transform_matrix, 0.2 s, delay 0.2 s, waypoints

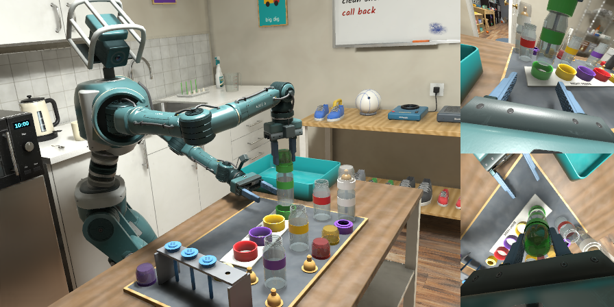R 515 -377 1011, -1 -1 -100, 99 15 -1, 48. L 481 -281 862, 45 -87 -19, -89 -46 1, 79. Base. Camera 50 -1553 1421, 23 93 -29, 96 -26 -8
right matrix: -0.146 0.989 -0.006 0.515 0.989 0.146 -0.007 -0.377 -0.006 -0.007 -1.000 1.011; gripper: 0.048
left matrix: 0.097 -0.886 0.454 0.481 -0.162 -0.464 -0.871 -0.281 0.982 0.011 -0.188 0.862; gripper: 0.079
base: 0.000 0.000 0.000

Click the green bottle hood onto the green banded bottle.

right matrix: -0.145 0.989 0.001 0.515 0.989 0.145 0.001 -0.378 0.001 0.001 -1.000 0.990; gripper: 0.039
left matrix: 0.103 -0.879 0.465 0.481 -0.167 -0.476 -0.863 -0.281 0.981 0.011 -0.196 0.862
